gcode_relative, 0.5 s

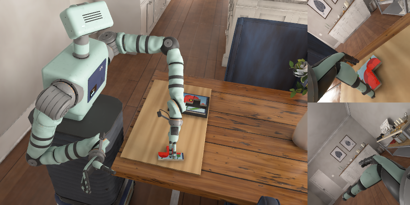R 299 -410 983, 83 -54 13, -54 -84 2, 81, tips 13 -10 103, 18 89 104, 3 90 105. L 481 -58 814, -1 0 -100, -24 97 0, 81, tips 13 11 103, 18 -86 105, 3 -89 106. Base. Camera 572 -854 1733, -18 76 -63, 97 25 3

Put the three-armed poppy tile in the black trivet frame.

T1 G91 G1 X0.0 Y0.4 Z0.1
T2 G91 G1 X0.2 Y-0.2 Z-13.0 A-0.1 B-0.2 C0.2 S80.6
